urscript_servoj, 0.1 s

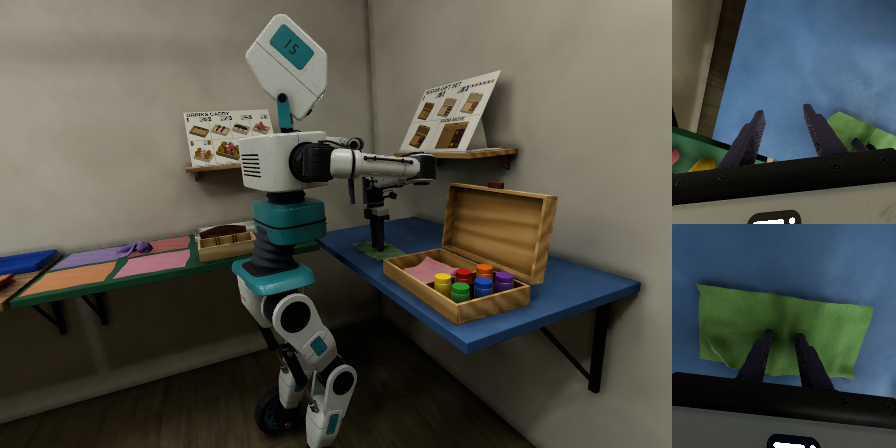R joints 82 19 -100 102 -101 79 -83, 392 -34 813, 1 0 -100, -20 -98 0, 37. L joints 107 42 -107 95 -78 83 -108, 487 217 953, 0 0 -100, 36 -93 0, 60. Torso joints 355. Base. Camera -408 -1080 1234, 49 84 -23, 85 -52 -8
servoj([1.4240, 0.3344, -1.7513, 1.7873, -1.7656, 1.3824, -1.4532]) # right
rq_move(181) # right
servoj([1.8633, 0.7341, -1.8762, 1.6638, -1.3618, 1.4502, -1.8890]) # left
rq_move(136) # left
set_torso([0.355])
set_base([0.000, 0.000, 0.0000])

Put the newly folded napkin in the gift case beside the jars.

servoj([1.4183, 0.3327, -1.7554, 1.7775, -1.7632, 1.3812, -1.4609]) # right
rq_move(182) # right
servoj([1.8631, 0.7330, -1.8760, 1.6615, -1.3611, 1.4509, -1.8901]) # left
set_base([0.000, 0.000, -0.0002])
